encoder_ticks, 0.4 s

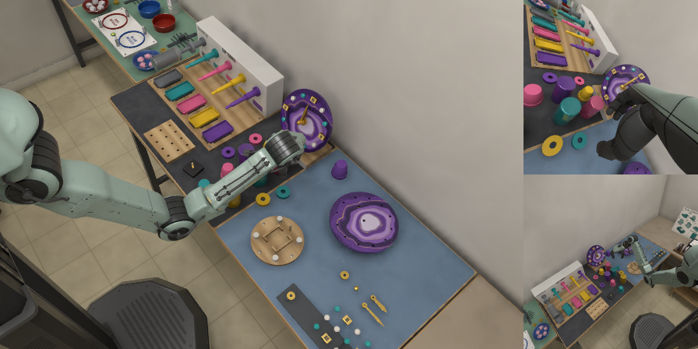R joints 18 28 98 28 -98 -46, 674 -82 177, 5 -6 -100, 79 61 0, 58, tips 20 18 149, 31 95 150, 8 95 150, -13 48 80. Torso joints 670. Base. Camera 131 -614 1210, 36 44 -82, 78 -63 1
2249,2361,3160,2364,933,1521,58,20,18,149,31,95,150,8,95,150,-13,48,80,670,0,0,2048

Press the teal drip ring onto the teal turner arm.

2249,2361,3161,2364,933,1521,58,20,18,149,31,95,150,8,95,150,-13,48,79,625,0,0,2048
